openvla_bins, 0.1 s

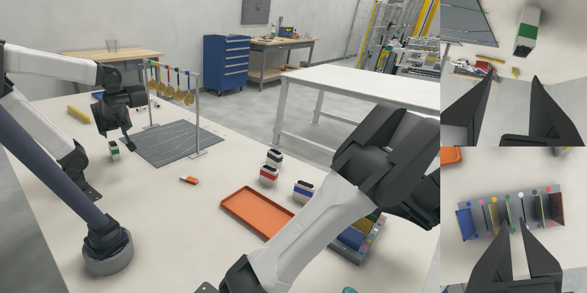R 370 138 603, -27 66 70, 70 -36 61, 17. L -364 -43 861, -42 27 87, -83 26 -49, 53. Camera 498, 4 -88 -48

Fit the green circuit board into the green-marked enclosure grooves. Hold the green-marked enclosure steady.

128 129 128 128 128 129 59 126 131 129 129 127 131 181
